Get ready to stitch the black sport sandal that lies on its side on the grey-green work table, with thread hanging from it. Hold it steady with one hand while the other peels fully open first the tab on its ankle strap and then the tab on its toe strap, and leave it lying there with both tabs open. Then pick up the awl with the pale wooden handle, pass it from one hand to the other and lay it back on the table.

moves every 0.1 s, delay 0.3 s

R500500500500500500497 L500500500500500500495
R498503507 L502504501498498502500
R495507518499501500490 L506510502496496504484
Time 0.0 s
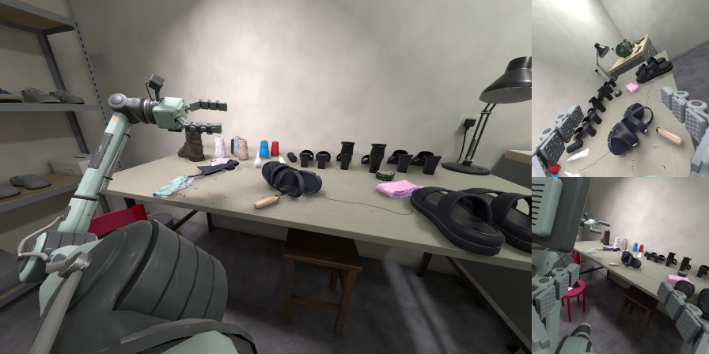C521 R572506232458507591591507541116e600586162 L473507375599507509506539408116e406567314

R492511531498501500500 L510516503493494507500
R489515542497501500489 L514521504491491510475
R487518547497502501500e502502518 L515524505490490511500
R486519548497502501493e502502522 L515526505489490511486
R487518548497502500500e503500524 L515526505489490511500
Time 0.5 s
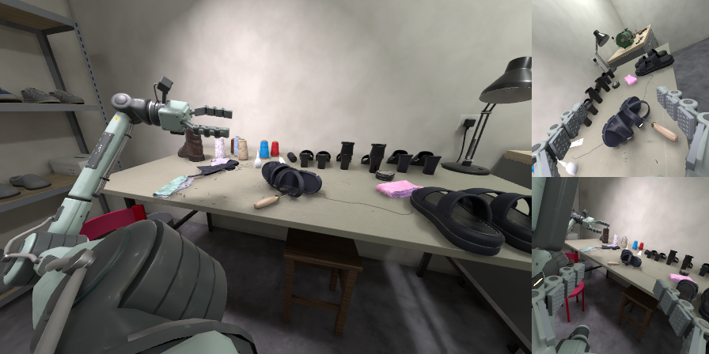C521 R569510242459509591591508541105e600586164 L477512376598516515510532406101e404565311

R487518548497502500492e503499526 L516525504489490511485
R487518548497502501500e501500529 L515525504489489512500
R487518548497502501492e499500532 L515525504489489512484
R487518548497502500500e498500534 L515525504490490511500
R487518549497502500493e496501535 L515525505490490511484
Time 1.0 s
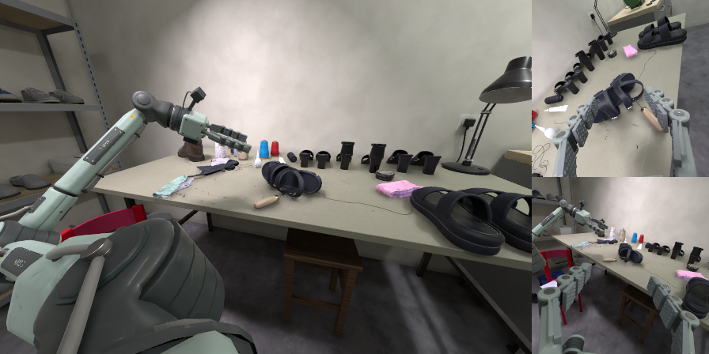C521 R561520269461514591592511537088e602587176 L485526379587541528524515404071e399557306

R487518549496502500500e495501535 L515525505489490511500
R488519548496503500493e492501535 L515524504489490511485
R488519549497503501500 L515525503489490511500
R487518549497502501493 L515525503489490511491e511478522
R487518549497502500500 L513521504491491510500
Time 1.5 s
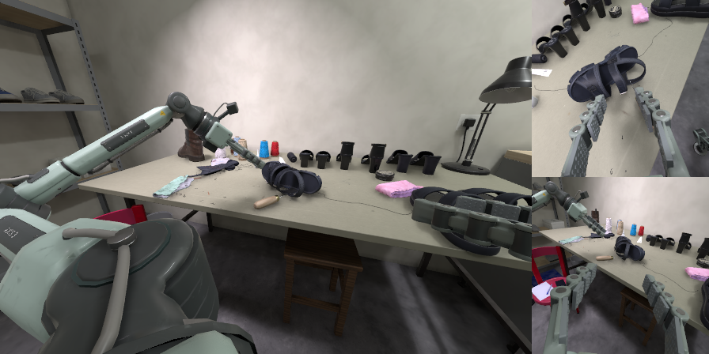C521 R554530296464520591593513534075e600587195 L494540381569564533540503409047e397542308

R487518549497502500493 L510516503493493507500
R487518548497502501500 L506509502496496504500
R487518549497502501493
R487518549497502500500 L500501500
R488519548496502500493
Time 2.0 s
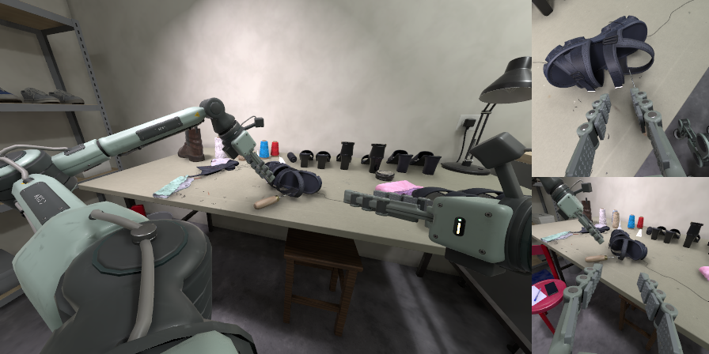C521 R547540323467525591594516530058e594587213 L501551383552580530555496416034e402530318

R488518549496502500500
R487518549497502500496
R488516542498502501500e490485523
R492512532498502501500e500480516
R496507519e502485509
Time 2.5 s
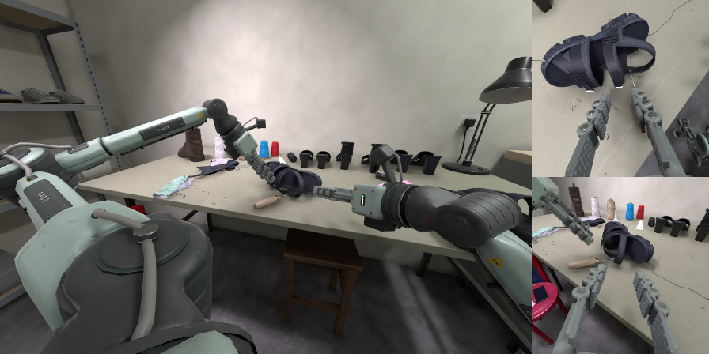C521 R539550350469532590595518526045e584584231 L501552383551581530555496417034e403530319

hold
R500500501
hold
R500500501
R496504510500501500500e502490505 L504508503
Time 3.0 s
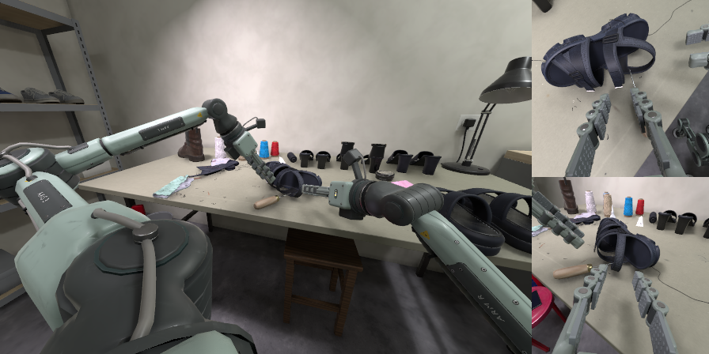C521 R536555361471533590595520524043e582577238 L501552383551581530555496417034e403530319

R488509525e502476513 L510521507500501500500
R486512533500501500500e495476518 L513525509
R489512531500501500500e493476518 L511520507500501500500
R493508520e496482512 L507511504
R498503508e499491505
L500500500
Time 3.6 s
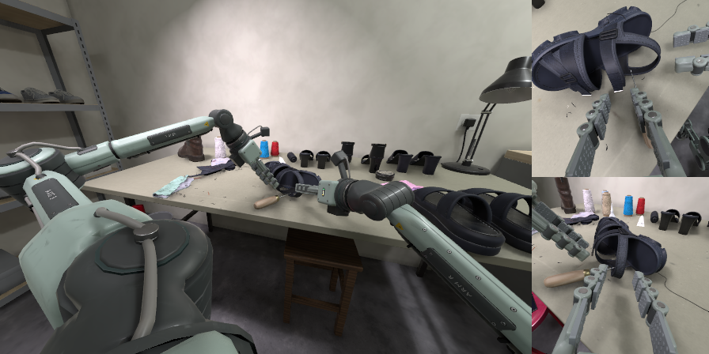C521 R532558370472533590595520523043e581569243 L504559386551581529554496416034e405530321

R501499500500500500460
R500500500500500500460
R500500500500500500460
L500500500
hold
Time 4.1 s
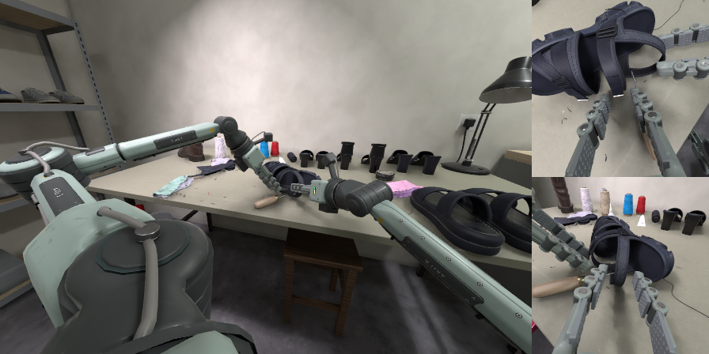C521 R530560376472533590596520522043e581564246 L506562387551581529554496416034e405530323

R500500500500500500460
hold
hold
hold
hold
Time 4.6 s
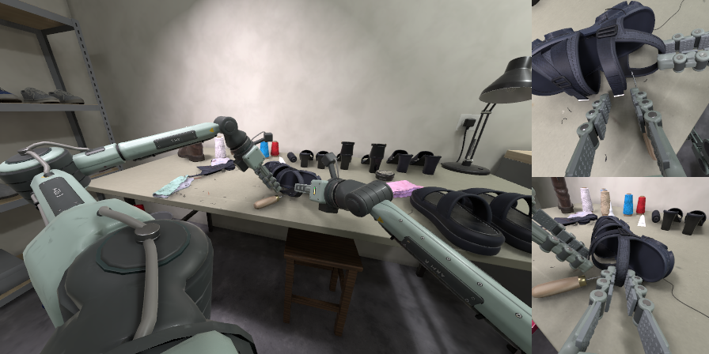C521 R530560376472533590595520522015e580564246 L506562387551581529554496416034e405530323

hold
hold
L500500500500500500481
hold
hold
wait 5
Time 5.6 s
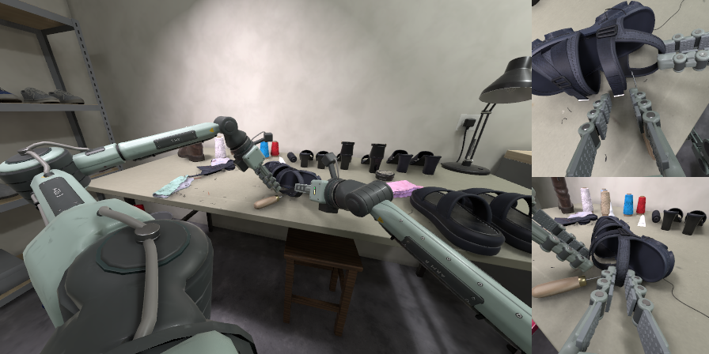C521 R530560376472533590595520522015e581564246 L506562387551581529554496416027e405530323

hold
L498498498
L496497497499500501500
L494494496499500502500
L493491496499500502500
L493489496498500502500
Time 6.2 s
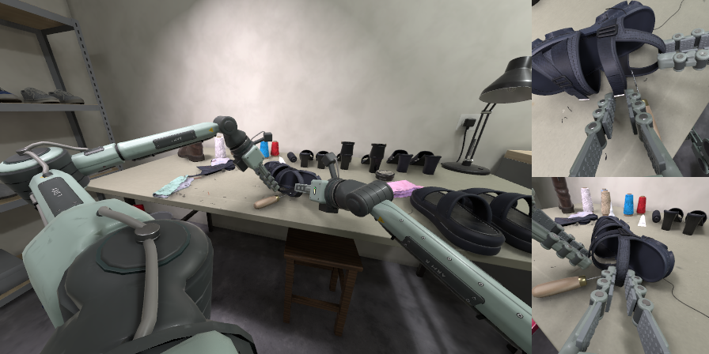C521 R530560376472533590595520523015e581564246 L505561386551581529554496416018e405530322

L494487496498500503500
L496484497498501503500
L498483499498501503500
L501484501498500503500
L503485502498500503500
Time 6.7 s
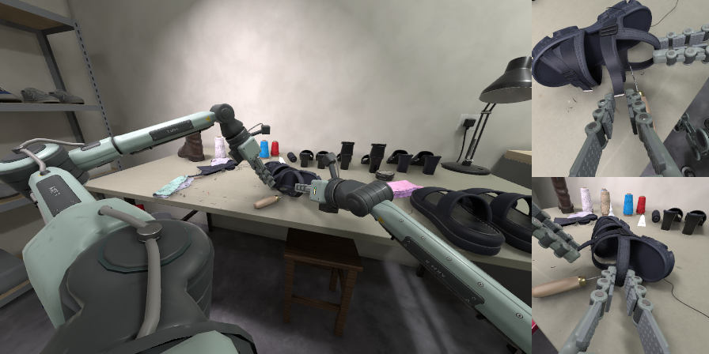C521 R530560376472533590595520522015e581564246 L502556384546585526554496416019e405528322

L505486503499500502500
L506488504499500502500
L506491504499500501500
L506493503499500501500
L504496502
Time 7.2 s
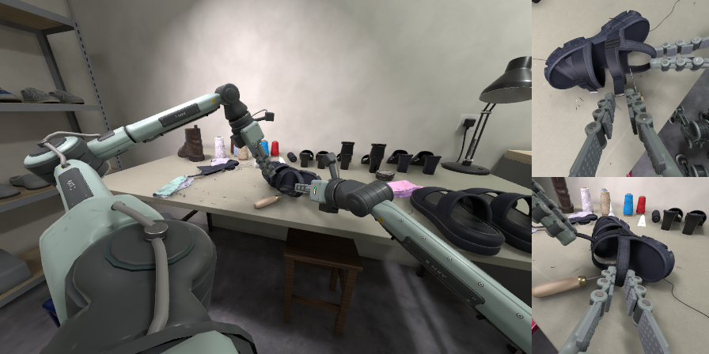C521 R530560376472533590595520522015e581564246 L503547385541588523554496416019e410527329

hold
L501499500500501499500
hold
L501499500
L501499500500500499515
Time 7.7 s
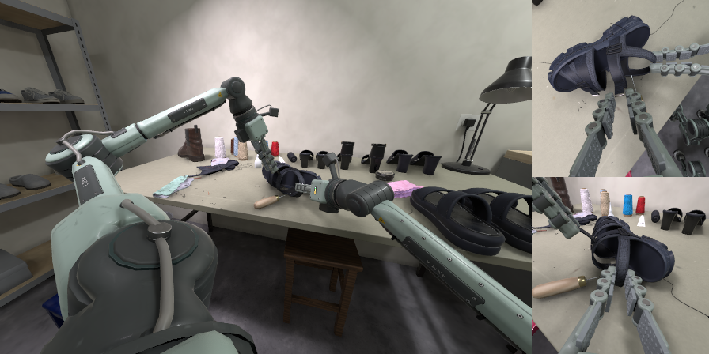C521 R530560376472533590595521522015e581565246 L504545386540589522554496416018e414526333

hold
R499501500500500499500
L501500500
hold
hold
L497501500
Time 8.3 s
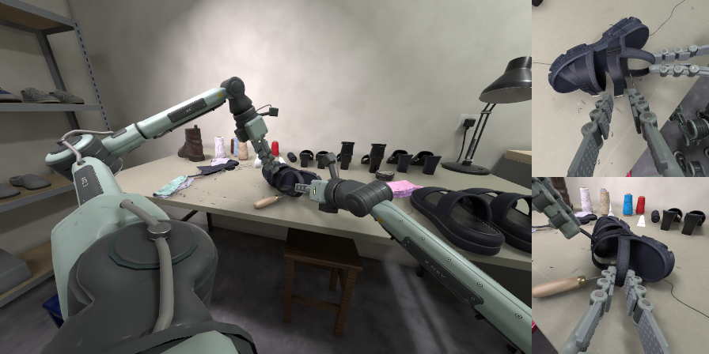C521 R530560376473533590596520522015e580564246 L504545386540589521554496416032e414526333

L485502497502502498500e486505485
L476506499503504495500e478506474
L480516513503505493500e482508478
L490526527503505494500
R500500501 L496530531503504494500
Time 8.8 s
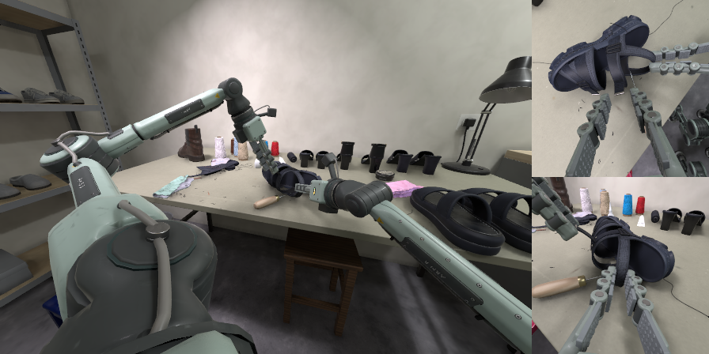C521 R530560376473533590596520522015e580565246 L502545386542588522553496415033e411527330

L498527526503503495500
L503522518
L508518509
L508513504
L506508502
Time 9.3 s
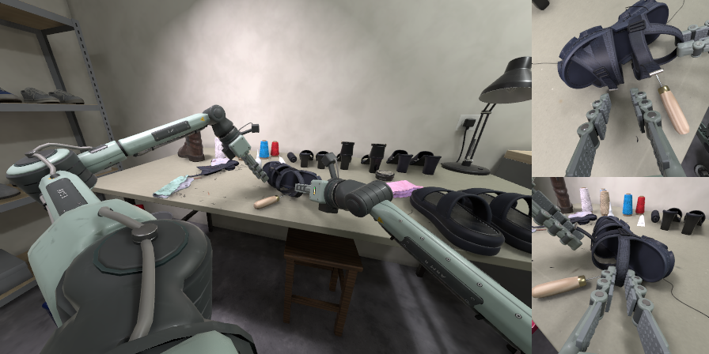C521 R530560376473533590596520522015e580565246 L496558397554581523545495411033e406531325

L503504501
hold
hold
hold
L500500501
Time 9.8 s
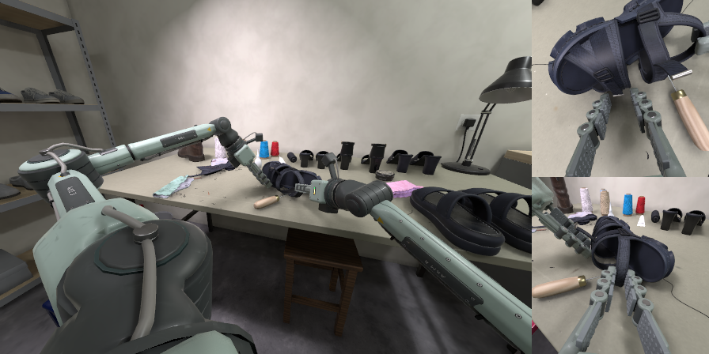C521 R530560376472533590596520522015e580565246 L499564400554581523545496411033e408531327

L500500502500501499481
hold
L500500501500500500500
hold
hold
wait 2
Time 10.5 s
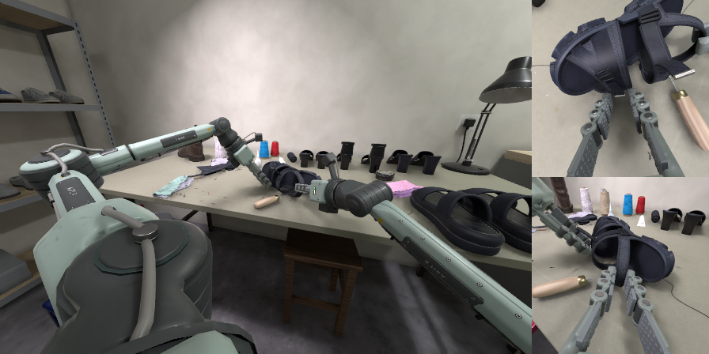C521 R530560376472533590596520522015e580565246 L499564401555581523544495410022e408532327

L498499499
L495498498499500501500
L493496497499500502500
L492493496499500503500
L491490496499500503500e499501499
L491488496499500503500
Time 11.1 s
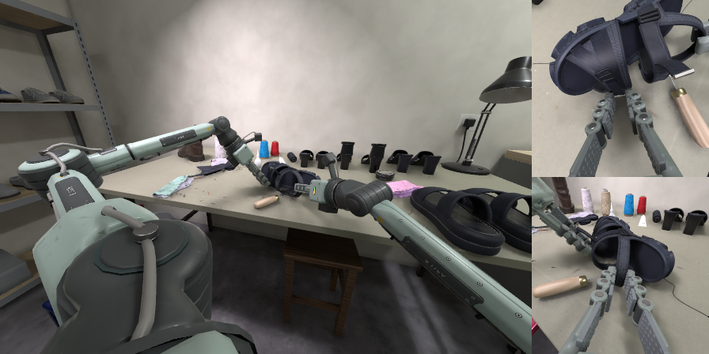C521 R530560376471533590595520523015e580564246 L498564400554582522544495410019e408531326

L493486497499500503500
L495485498498500503500
L498485499499500503500
L500485500499500503500
L502486501499501502500
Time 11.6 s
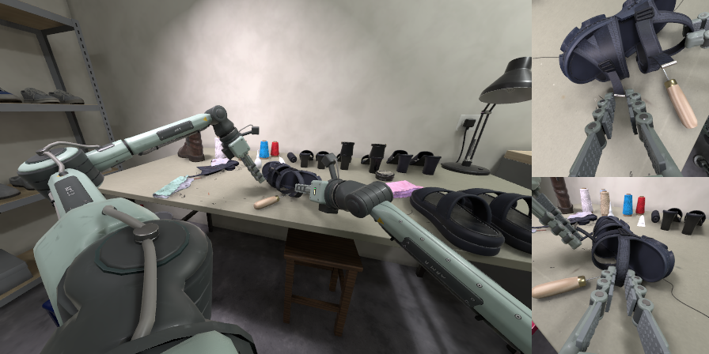C521 R530560376472533590595520522015e580565246 L494558398548585519544495411019e408531327

L504487502499501502500
L505489503499500502500
L505491502499500502500
L503495501
hold
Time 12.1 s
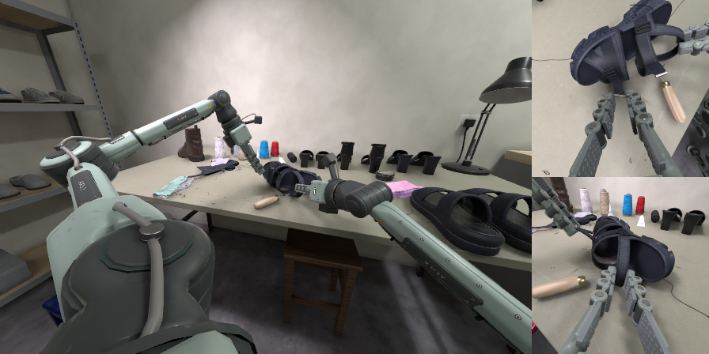C521 R530560376472533590595520522015e580565246 L494550399544588517544495411019e412529332

hold
R499500500500500499528 L501500500501500500515
hold
hold
hold
hold
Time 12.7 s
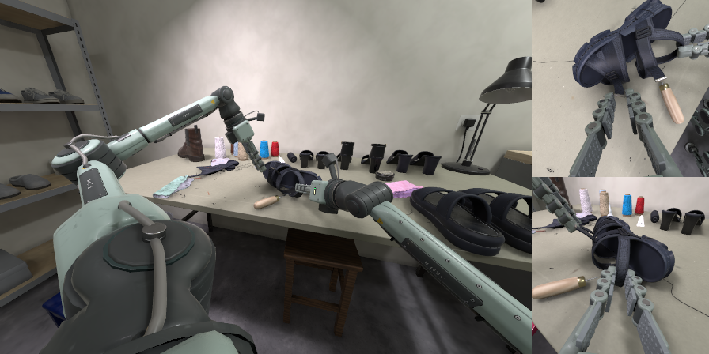C521 R530560376473533590596521521015e580565246 L495549400542589517545495411018e414529334

hold
hold
hold
R501500499 L499500499
R506494484497501501500 L491499492500498501500
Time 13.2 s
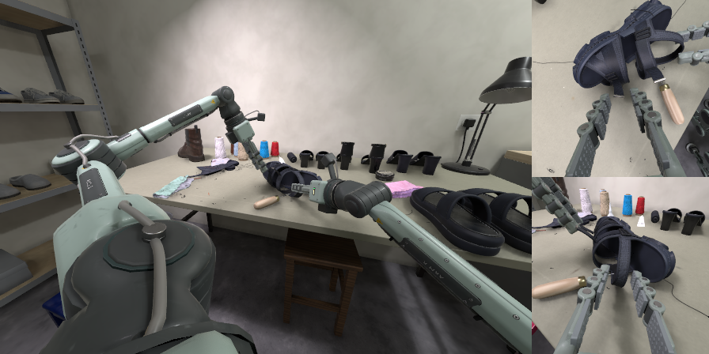C521 R530560376473533590596520522043e580565246 L495549400542589517545496411034e414529334

R511485466495503502500 L482499481500496502506e485501483
R515474460493505503500 L490502470500494503500e484501481
R516468464491505504500 L507509463500493503510e488497484
R517464468490505504500 L518513460499493503500
R517462469490506504500 L519513460499494503509
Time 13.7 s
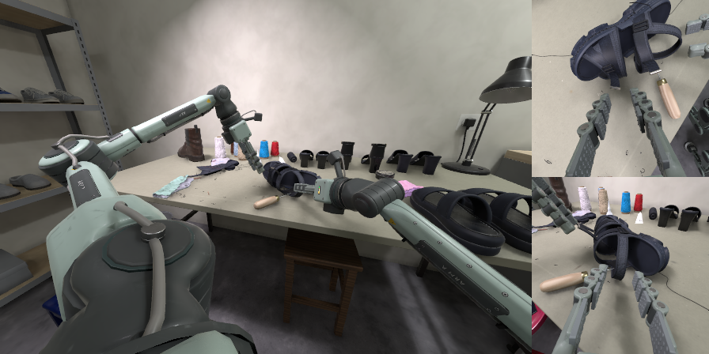C521 R532557369474536590596522519043e585565243 L491549395540590518547497412034e411529330

R513468474492505504500 L516511467500495503500
R510476481494504503500 L512508476500496502500
R505487490496502501500 L507504487499498501500
R502495497
L501500499
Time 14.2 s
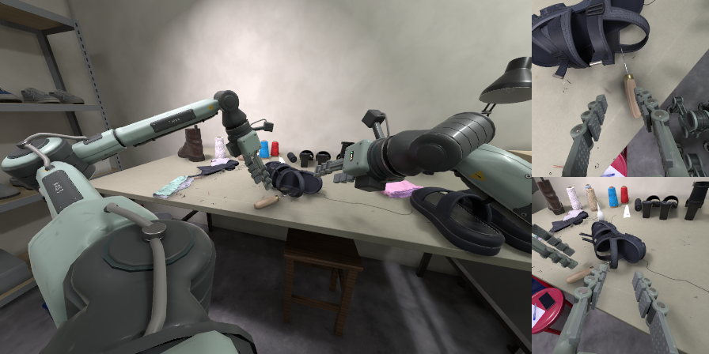C521 R541539351480549585595531505043e593553238 L499554375533592523558500419046e407526324

hold
R500500500 L500501500
L504512503
L509525507e502503504
L511529507
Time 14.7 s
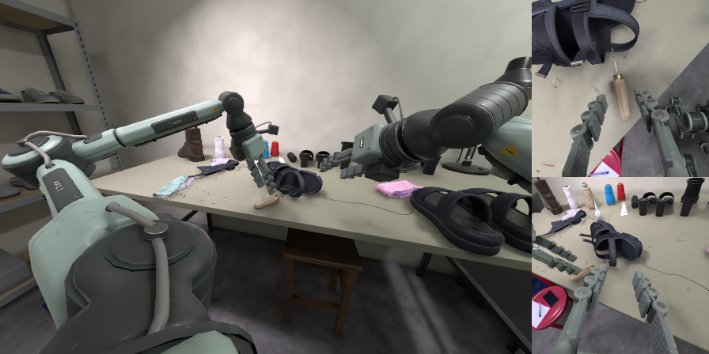C521 R543535348481551584595532502043e594550238 L500555372531592523560500420046e407525325

L509525506
L505515504
L502506502
L500501500
L500500500500500500460
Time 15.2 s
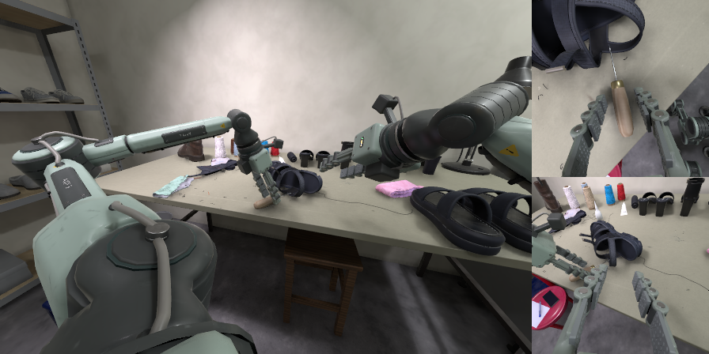C521 R543535348481551584595532502043e594550238 L504566375531592523559500420046e409526327

L500499500500500500460
L500499500500500500460
hold
hold
L500500500500500500461
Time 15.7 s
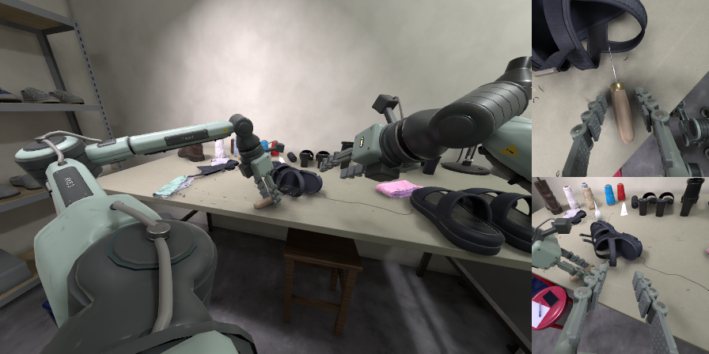C521 R543535348481551584595532502043e594550238 L505568375531592523559500420046e409526327

hold
hold
hold
hold
R500500500497502502500 L499489496499499499500
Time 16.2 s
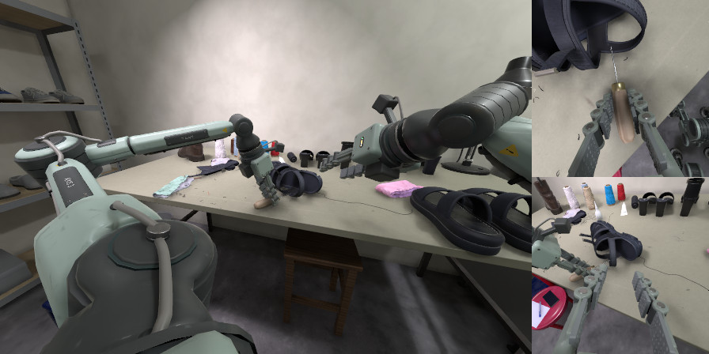C521 R543535348481551584595532502043e594550238 L505568375531592523559500420023e409526327

R500500500494504503500 L497476491499497498500
R500500499492506503500 L496464487498495497500
R500501499490507504500 L499457486496493496500e502503504
R500501500489507505500 L510458490495490494500e510505515
R499501500488507505500e494477508 L522465495494488493500
R500501499488508505500 L533480497494487493500
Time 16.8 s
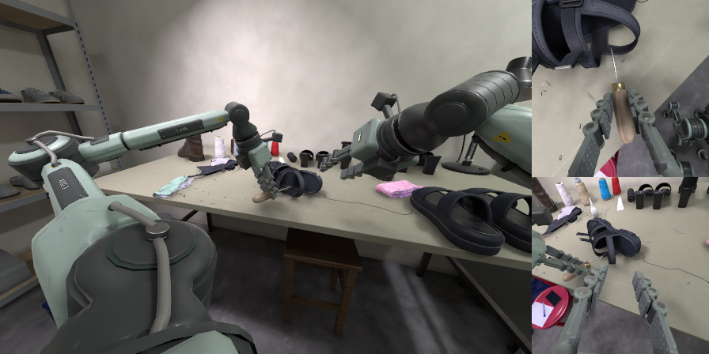C521 R543535348484557580594535494043e593547240 L504558371533591523563497422023e408525326

R500500499489508505500e497471502 L541494498494487492500
R500500500491506504500e498474500 L545501499493486491500
R502500500494504503500e499482499 L545503498493486490500
R500501500497502502500 L545504498494486490500
L544503497494486491500
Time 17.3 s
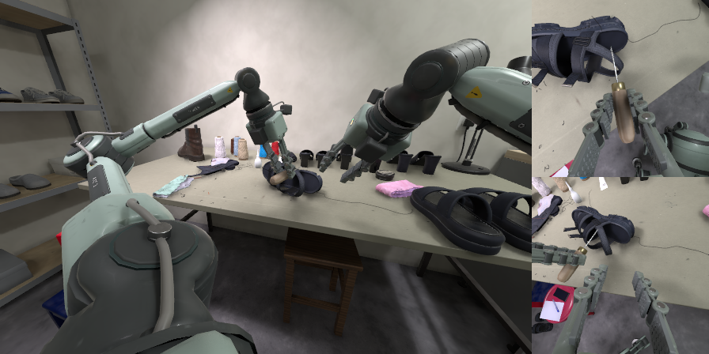C521 R542536348488572568587540473043e589534244 L517544368539589522577481439023e419527338

L536502498495489493500
L525502499497492495500
L512500499498496497500
L504500500
hold
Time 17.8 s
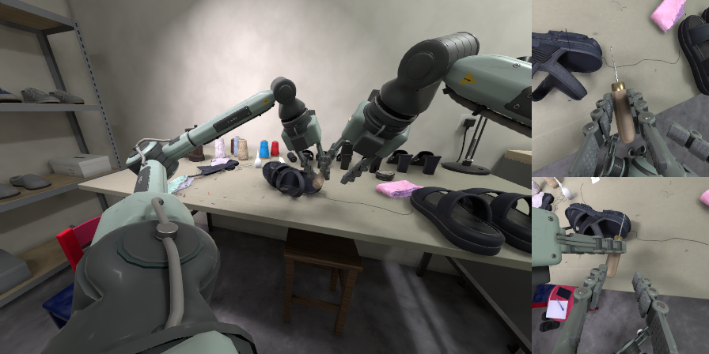C521 R543536348489576564585541467043e589529244 L540545367547585522585462463023e436533351

hold
R499511509
R498521518499500500500
R497523519
R497517515e494504505
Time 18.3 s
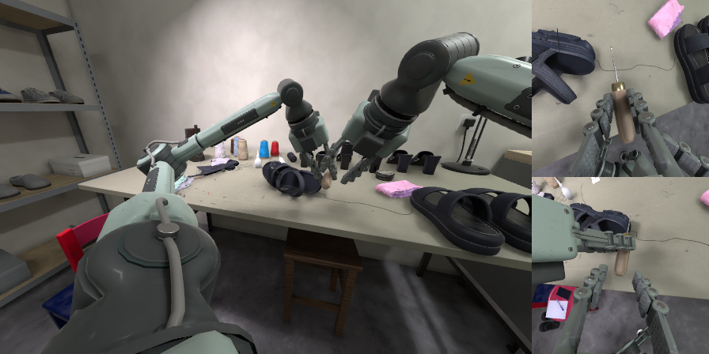C521 R543536348489576565585541467043e589529244 L544545367549584523585459467023e439534353

R498510508e497499503
hold
hold
R501499500501500500460
R501500500500500500460
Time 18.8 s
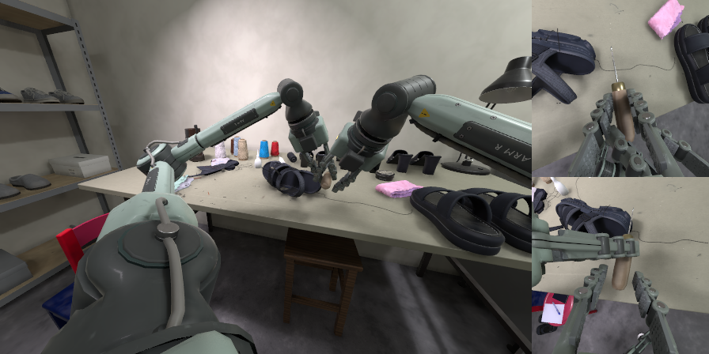C521 R541546356488576564585541467043e585532248 L543546367549584523585459467023e438534353

R500500500500500500460
hold
R500500500500500500466
hold
hold
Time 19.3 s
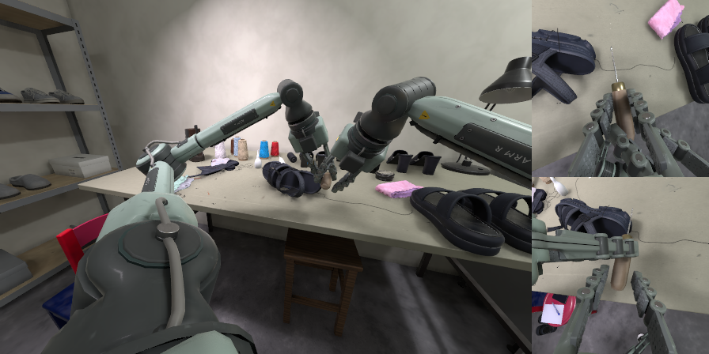C521 R542546356489576564585541467034e585532247 L543546367549584523585459467023e438534353

hold
hold
hold
L500500500500500500520
hold
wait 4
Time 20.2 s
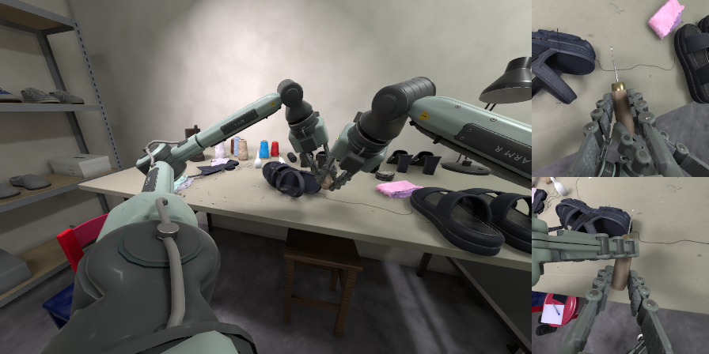C521 R542546356489576564585541467024e585532247 L543546367549584523585459467023e438534353

hold
hold
L497495499
L493487496
R501503499500499498500 L486479497
R505508498499497494500 L480473499
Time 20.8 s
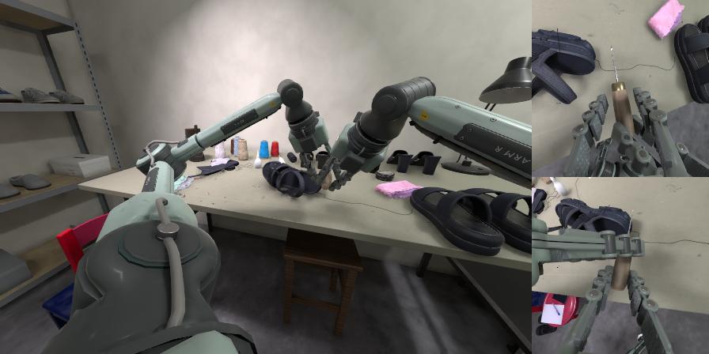C521 R542546356489576564585541467024e585532247 L543546367549584523585459467043e438534353

R509515498497495490500 L475471505
R512521498496493487500 L472474512
R514524498496491484500 L474479516
R515525497496491483500 L480485513
R514525497496492485500 L488491508
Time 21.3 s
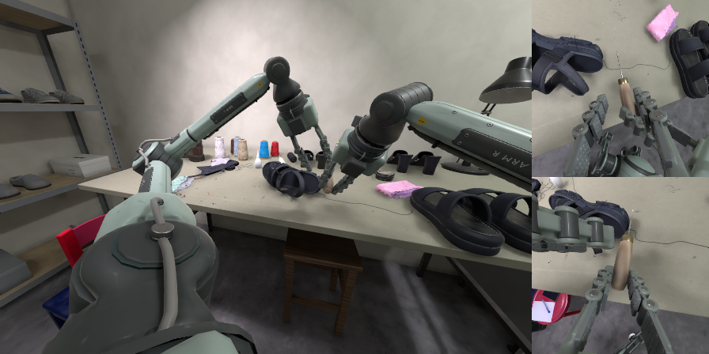C521 R544549355492578562590533470024e586532247 L535534367549584523585459467043e436533352

R511526497496493487500
R508523498497495491500
R503516499499498496500 L500500500
R501509500
hold
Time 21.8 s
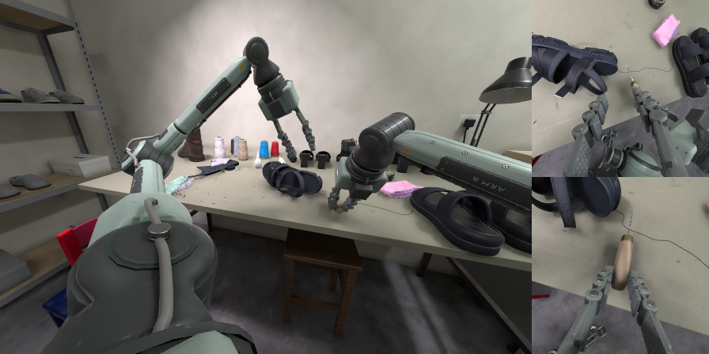C521 R551563354506583556599504484024e586532247 L525527373549584522585459467043e433532349

hold
hold
R500500500500500500519
hold
hold
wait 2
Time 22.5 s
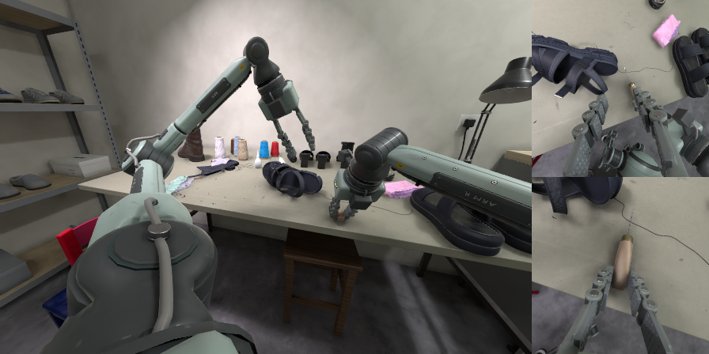C521 R552568354508583555599500485024e587534247 L525527373549584523585459467043e433532350

hold
R499491493
R497473482
R496460474
R495457472
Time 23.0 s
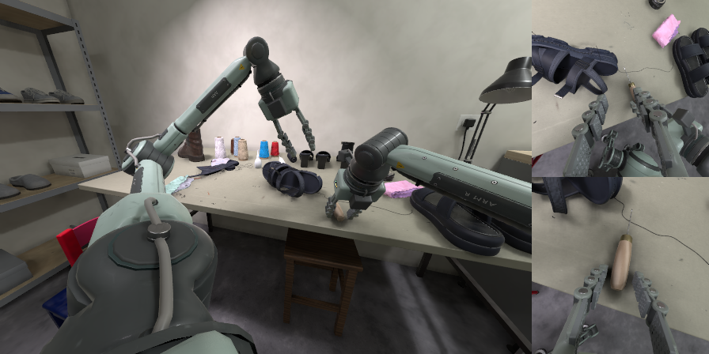C521 R552568354508583555599500485043e587534246 L525527373549584523585459467043e433532350

R497468478
R499485490
R499497498
hold
hold
